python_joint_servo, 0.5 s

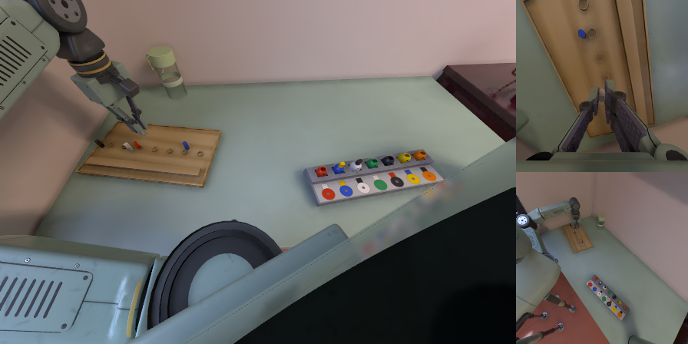R joints -65 108 72 100 69 103 101, 686 95 102, 1 0 -100, -63 78 0, 9. Torso joints 603. Base. Head -27 57. Camera 218 -31 428, 48 -24 -84, -45 -89 0
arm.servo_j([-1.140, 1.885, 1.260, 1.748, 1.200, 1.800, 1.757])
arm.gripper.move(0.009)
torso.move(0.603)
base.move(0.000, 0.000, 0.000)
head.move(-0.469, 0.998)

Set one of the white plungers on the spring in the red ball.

arm.servo_j([-1.135, 1.969, 1.173, 1.977, 1.043, 1.746, 1.354])
arm.gripper.move(0.000)
